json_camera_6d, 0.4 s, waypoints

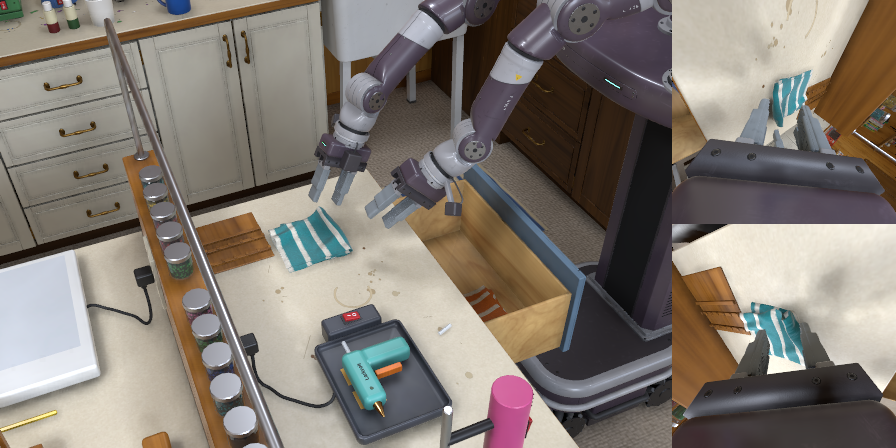R -20 -57 1494, -35 85 38, 84 11 53, 44. L 85 -18 1407, -70 58 41, -67 -36 -64, 41. Base. Camera 1780, -4 -76 -64
{"right": {"position": [-0.020, -0.057, 1.494], "rotation": [-0.414, -0.509, 0.755, 0.841, 0.105, 0.531], "gripper": 0.044}, "left": {"position": [0.085, -0.018, 1.407], "rotation": [0.224, 0.728, -0.647, -0.675, -0.363, -0.643], "gripper": 0.041}, "base": [0.000, 0.000, 0.000]}

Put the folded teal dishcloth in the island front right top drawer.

{"right": {"position": [-0.026, -0.032, 1.509], "rotation": [-0.414, -0.506, 0.757, 0.839, 0.111, 0.533], "gripper": 0.044}, "left": {"position": [0.085, -0.017, 1.407], "rotation": [0.224, 0.728, -0.647, -0.675, -0.363, -0.642], "gripper": 0.041}, "base": [0.000, 0.000, 0.000]}
